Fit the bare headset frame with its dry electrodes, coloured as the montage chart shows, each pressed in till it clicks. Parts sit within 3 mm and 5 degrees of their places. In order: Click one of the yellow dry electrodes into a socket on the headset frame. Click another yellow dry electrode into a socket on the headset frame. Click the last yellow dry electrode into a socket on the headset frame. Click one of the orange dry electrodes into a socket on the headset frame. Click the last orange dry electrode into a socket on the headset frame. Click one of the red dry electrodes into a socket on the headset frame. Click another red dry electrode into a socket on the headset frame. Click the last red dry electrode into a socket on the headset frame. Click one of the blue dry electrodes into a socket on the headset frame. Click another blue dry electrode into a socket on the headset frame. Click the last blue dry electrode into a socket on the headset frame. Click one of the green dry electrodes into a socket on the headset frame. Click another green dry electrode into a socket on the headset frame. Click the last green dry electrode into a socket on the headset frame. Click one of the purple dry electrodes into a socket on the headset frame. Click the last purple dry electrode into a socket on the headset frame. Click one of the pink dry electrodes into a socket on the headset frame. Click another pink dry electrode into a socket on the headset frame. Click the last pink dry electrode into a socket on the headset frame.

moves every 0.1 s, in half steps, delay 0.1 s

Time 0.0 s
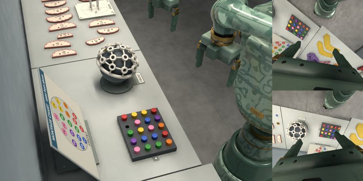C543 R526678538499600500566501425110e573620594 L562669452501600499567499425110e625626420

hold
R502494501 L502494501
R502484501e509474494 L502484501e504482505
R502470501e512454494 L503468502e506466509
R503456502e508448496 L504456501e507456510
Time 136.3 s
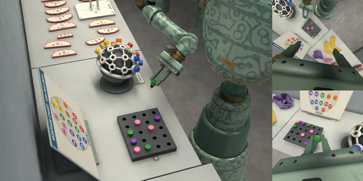C543 R521740525433558453432477569023e513689602 L536636480501600500574499433110e605592461

R491472609491500526500
R491472609493502527500
R493472610493502527500e503452554
R493474610491500526500
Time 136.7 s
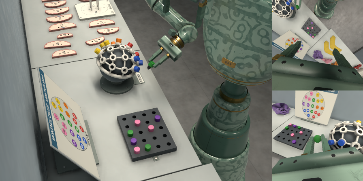C543 R519734548424541450437469571023e514679617 L536636480501600500574499433110e605592461

R490476611491500526500
R485478610493502524500
R477490601496502519500
R466502589497500515500
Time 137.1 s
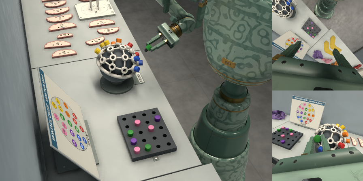C543 R517729571418525448443463573023e515668627 L537636480501600500574499433110e605592461

R460516553
R460526515
R472522497
R488514496
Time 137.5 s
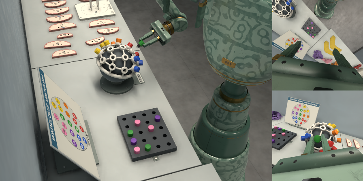C543 R508733580417520448444461573023e515664629 L536636480501600500574499433110e605592461

R496506499
hold
hold
hold
hold
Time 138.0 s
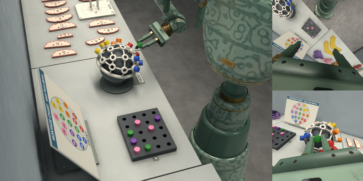C543 R507734580417520448444461573023e515664628 L536636480501600500574499433110e605592461

R497504498499500502500
R489510495
R483514493
R480518493
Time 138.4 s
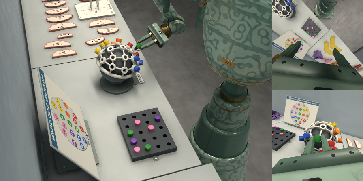C543 R506735579417519448445461574023e515665628 L537636480501600500574499433110e605592461

R479520492
R476518493
R477518494
R480516493
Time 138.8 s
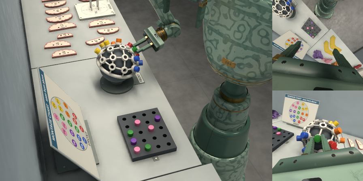C543 R501739578417519447444461573023e515667627 L537636480501600500574499433110e605592461

R479516495
R481516496
R491508499
R499502502
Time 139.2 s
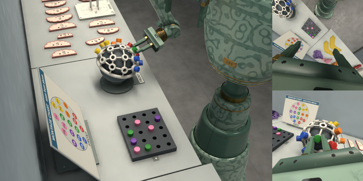C543 R501739578417517447445460574023e515668627 L538636480500600500574500433110e605592461

R500500500
hold
hold
R498500499501502498514
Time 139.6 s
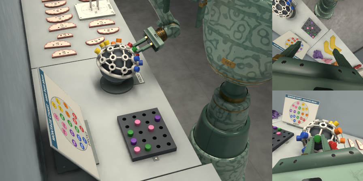C543 R501739578417519447444461573023e514667627 L537636480501600500574499433110e605592461

hold
hold
hold
R512490504
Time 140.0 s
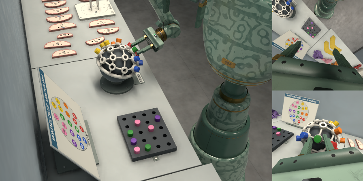C543 R501739578417520448445461574037e514667627 L536636479501600500574499433110e605592461

R530476509
R546466501501500498500
R556462476503498495500
R551474446506496492500
